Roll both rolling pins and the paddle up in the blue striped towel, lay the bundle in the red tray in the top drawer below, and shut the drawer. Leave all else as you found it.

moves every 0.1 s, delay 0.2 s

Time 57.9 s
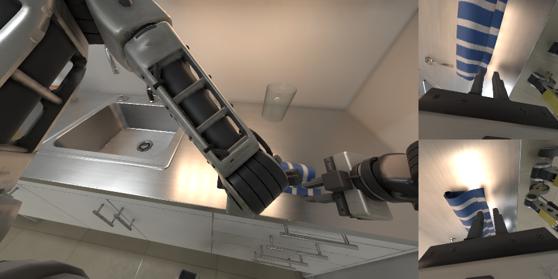C542 R563578292481593532485530406022e628516228 L519580298507589545486546412020e463490303

R476472533494500501508e477470544 L472476526489500502511
R472476537493500501500 L466482529490500502500
R473477536494500501500 L465483530490500502506
R483486522 L466482530490500502500e454509495
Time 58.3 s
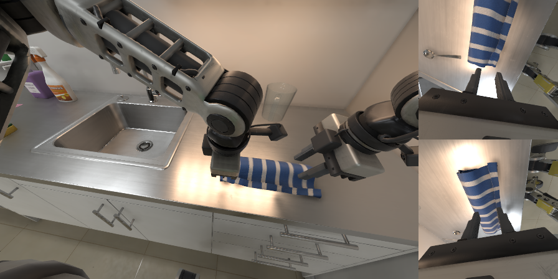C542 R556566302480595525485522404038e623507239 L510569306505595531485532406032e445489304

R494496507499500500500 L468483528491500502500e463508493
R500500500 L480489517495501501500e479505495
hold
R501500500 L500500501
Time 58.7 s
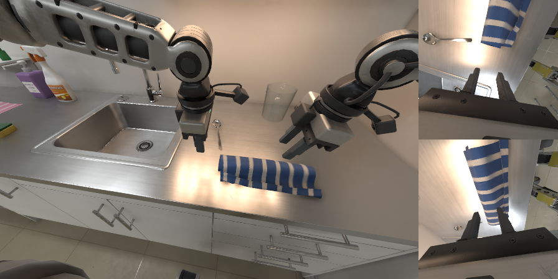C542 R550561310479596520485517403038e615502251 L496562318503598518485518403038e425493302

hold
hold
hold
B500500497
B500500488
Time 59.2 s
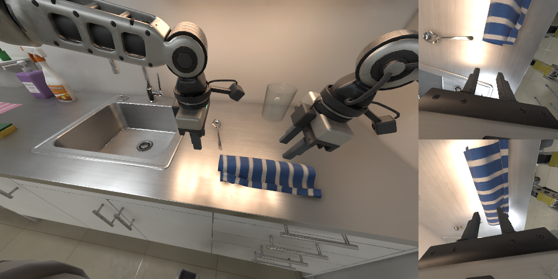C542 R550561310479596521485518403038e615502251 L495562319503598518484518403038e423493302

B500500476
L501500500 B500500464
R501500500 B500500452
L501500500 B500500442
